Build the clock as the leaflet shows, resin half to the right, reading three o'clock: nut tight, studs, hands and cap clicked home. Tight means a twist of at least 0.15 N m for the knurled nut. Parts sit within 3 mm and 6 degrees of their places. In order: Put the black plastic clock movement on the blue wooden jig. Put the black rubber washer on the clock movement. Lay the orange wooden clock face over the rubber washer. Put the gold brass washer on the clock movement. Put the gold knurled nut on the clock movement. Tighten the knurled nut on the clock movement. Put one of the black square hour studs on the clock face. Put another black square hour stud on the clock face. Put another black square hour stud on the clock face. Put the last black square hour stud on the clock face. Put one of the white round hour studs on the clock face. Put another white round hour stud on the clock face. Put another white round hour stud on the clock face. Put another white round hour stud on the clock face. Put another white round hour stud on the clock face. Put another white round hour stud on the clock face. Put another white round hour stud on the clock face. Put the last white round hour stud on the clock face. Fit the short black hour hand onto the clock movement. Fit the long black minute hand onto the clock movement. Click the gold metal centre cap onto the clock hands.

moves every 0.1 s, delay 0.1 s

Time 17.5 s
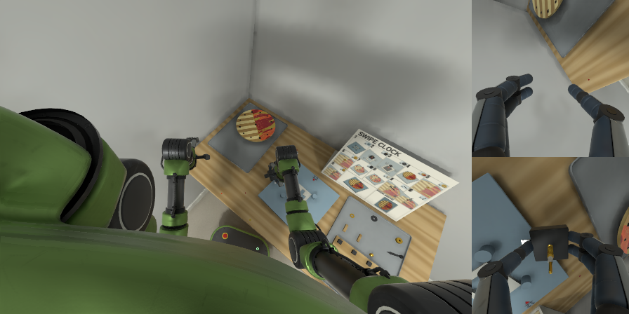C563 R551719336489595530465468588050t500466645i512533646m488533646e554652249 L453674350501567574498574433055t500537645i512465647m488465647e451652238

R527499478485450486500
R527499477486450484500
R527499477489450484500
R528499476493449487500
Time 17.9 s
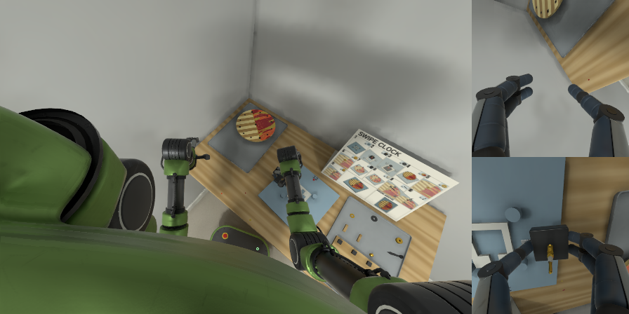C563 R559719329490599510421486560050t500466645i512533646m488533646e554653248 L453674350501567574498574433055t500537645i512465647m488465647e451651238

R529499475496448490500
R530499474498446494500
R531499473499446496500
R531499474500446498500
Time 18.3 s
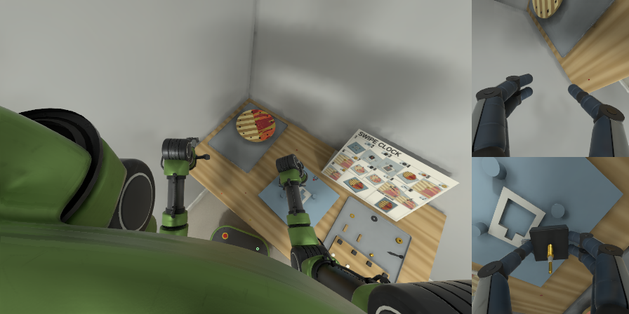C563 R568719322499600501400498510050t500466645i512533646m488533646e555654237 L453674349501567574498574433055t500537645i512465647m488465647e451651238

R530500475501448499500
R526504479501453499500
R521508482501460499500
R514513488501470499500
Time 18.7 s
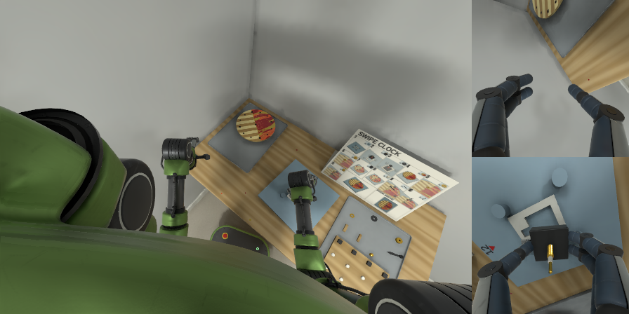C563 R578720315499600499410499455050t500466645i512533646m488533646e555655222 L453674350501567574498574433055t500537645i512465647m488465647e451652239

R509516492501481499500
R504514496501490500500
hold
hold
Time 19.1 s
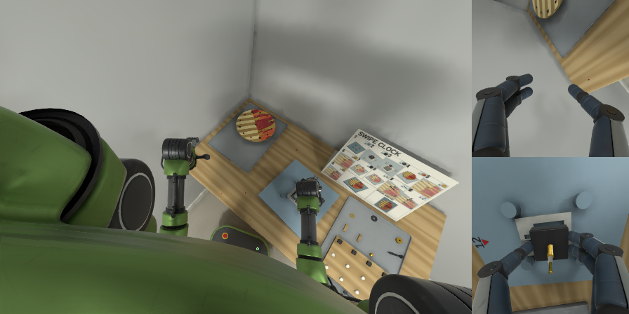C563 R581724312500600500425500433050t500466645i512533646m488533646e553655216 L453674350501567574498574433055t500537645i512465647m488465647e451652239

hold
hold
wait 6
R500503499501499500500
R500507499
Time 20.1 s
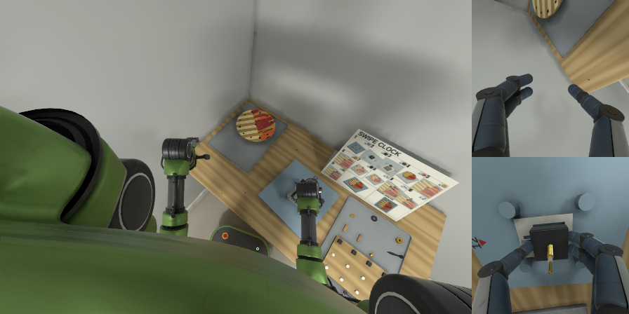C563 R581725312500600500426500433050t500466645i512533646m488533646e553654216 L453674350501567574498574433055t500537645i512465647m488465647e451652239

R500510499
R500510499
R500509499
R500508499
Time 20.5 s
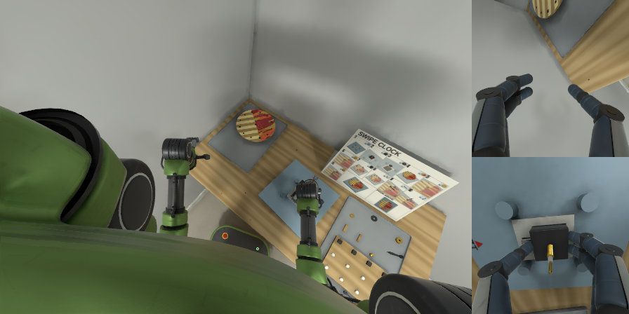C563 R581728312500600501427500432050t500466645i512533646m488533646e553654216 L453674350501567574498574433055t500537645i512465647m488465647e451652239

hold
hold
hold
R500503499500500501500
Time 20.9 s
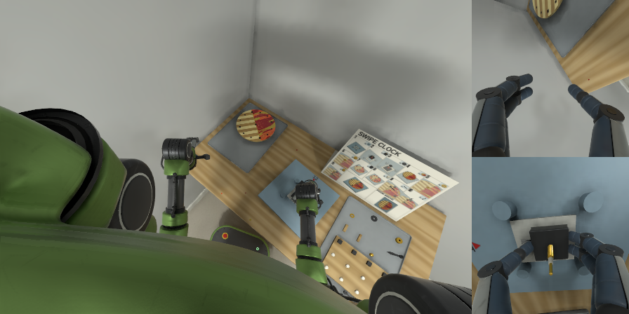C563 R582729312500600501427501432050t500466645i512533646m488533646e554655217 L453674350501567574498574433055t500537645i512465647m488465647e451652239

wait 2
R500501499
hold
R500500498
hold
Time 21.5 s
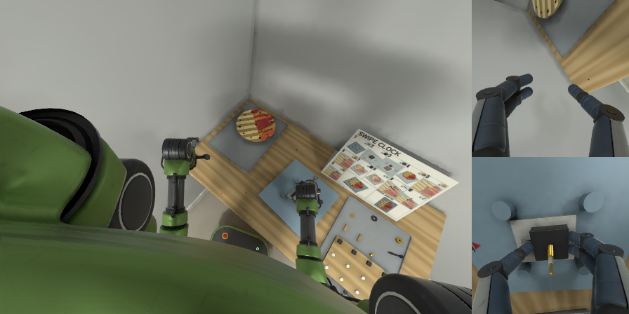C563 R582729312500600501427501432050t500466645i512534646m488533646e553655217 L453674350501567574498574433055t500537645i512465647m488465647e451652239

hold
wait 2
R499500499
R498500500
R498500501
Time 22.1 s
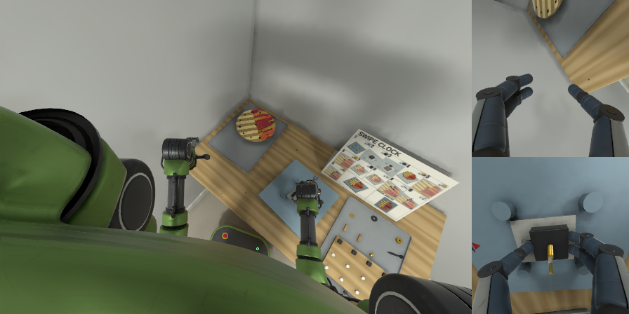C563 R582729312499600501427500432050t500466645i512534646m488533646e553655216 L453674350501567574498574433055t500537645i512465647m488465647e451652239

R498500502
hold
hold
hold
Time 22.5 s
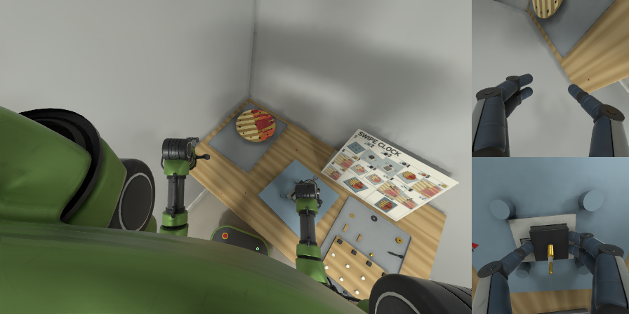C563 R581729312499600501427500432050t500466645i512534646m488533646e553655217 L453674350501567574498574433055t500537645i512465647m488465647e451652239

Rt500508499i500493499m500493499
R499498500t500501500i500499500m500499500
Rt500499500i500502500m500501500
Rt500497500i500503500m500503500
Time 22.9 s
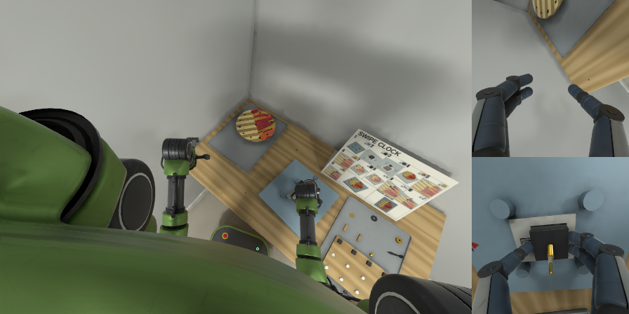C563 R581729312499600501427500432052t500465645i512534646m488534647e553655217 L453674350501567574498574433055t500537645i512465647m488465647e451652239

Rt500497500i500504500m500504500
Rt500492500i500507500m500508500
Rt500490500i500509500m500510500
hold
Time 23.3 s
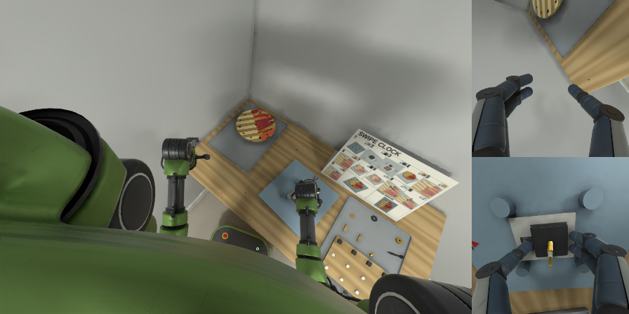C563 R581729313499600501427500432060t500461645i512538646m488538647e553655217 L453674350501567574498574433055t500537645i512465647m488465647e451652239

Ri500505500
hold
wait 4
R500498499
R500496499
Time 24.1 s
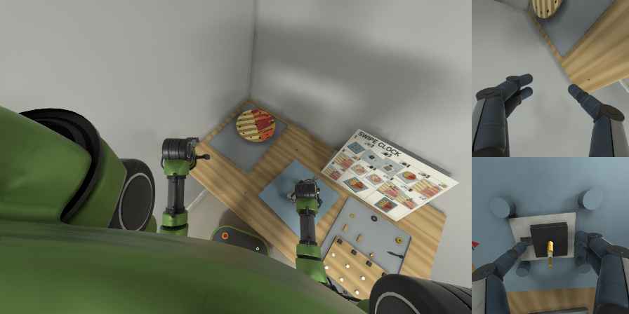C563 R581729312499600501427500432075t500453645i512546647m488546647e553655217 L453674350501567574498574433055t500537645i512465647m488465647e451652239

R500491499
R500484499
R499483499
R499487499
